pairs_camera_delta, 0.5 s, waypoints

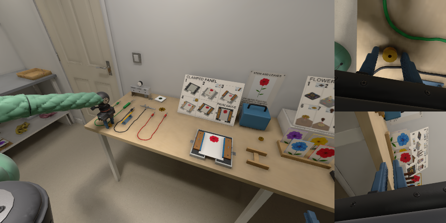R 545 399 540, 37 -53 76, 0 -82 -57, 12. L -401 92 989, 1 82 58, 37 -54 76, 44. Base. Head 25 35. Camera 664, 0 -82 -58

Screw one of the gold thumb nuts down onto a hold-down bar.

R: position x=+0 y=+0 z=+0 rotation rx=+0.0 ry=-0.2 rz=+0.4 | L: position x=+0 y=+1 z=+1 grip=-29 | base forward=+0 left=+0 turn_left=+0.0
